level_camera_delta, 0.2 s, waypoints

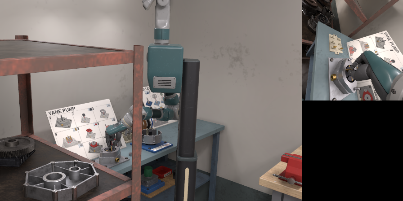R -184 612 1578, -16 97 17, -97 -12 -21, 0, tips 15 41 124, 16 53 125, 7 45 63, -11 42 56, -22 41 51. Base. Camera 706, 1 23 97, 100 -3 0

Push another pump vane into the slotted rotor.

R501504499511500503500t501510496i501490496m500500500r500500500l501499501 B500500500
